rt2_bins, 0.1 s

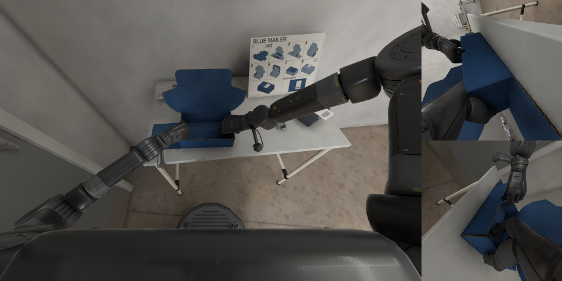R 484 -89 43, 46 -5 -89, 2 100 -4, 29, tips 15 26 124, 23 71 125, 6 69 124, -10 41 63, -22 40 57. L 508 140 47, 89 13 -43, -13 99 2, 0, tips 14 -40 124, 17 -52 125, 7 -45 62, -10 -43 56, -22 -41 51. Base. Head 0 55. Camera 81 0 588, 54 0 -84, 0 -100 0

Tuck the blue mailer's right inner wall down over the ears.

0 128 128 128 128 128 128 225 128 130 127 128 127 128 128 127 127 128 128 128 128 128 128 128 128 128 128 128 128 254 128 128 128 128 128 128 128 128 128 128 128 128 128 128 128 128 128 128 128 128
